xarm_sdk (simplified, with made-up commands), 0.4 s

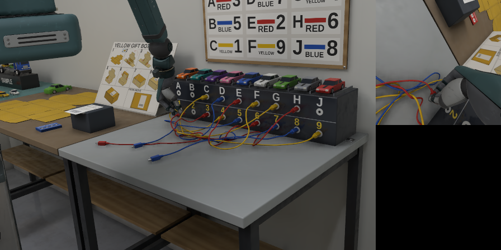R 535 359 48, 44 -40 -80, -27 79 -54, 0, tips 19 37 125, 17 57 127, 7 45 63. Base. Camera -28 -909 407, 41 87 -28, 89 -44 -7
arm.set_servo_cartesian([534.7, 359.3, 47.9, -145.9, 14.1, -151.8])
arm.set_gripper_position(0)
arm.move_thumb(19.4, 36.8, 124.8)
arm.move_index(17.0, 57.1, 126.6)
arm.move_middle(6.6, 45.5, 63.1)
base.move(0.0, 0.0, 0.0)

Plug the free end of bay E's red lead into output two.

arm.set_servo_cartesian([565.8, 378.9, 38.4, -145.4, 12.8, -151.1])
arm.move_thumb(21.5, 64.8, 111.9)
arm.move_index(21.0, 28.3, 113.4)
arm.move_middle(6.6, 45.5, 63.0)
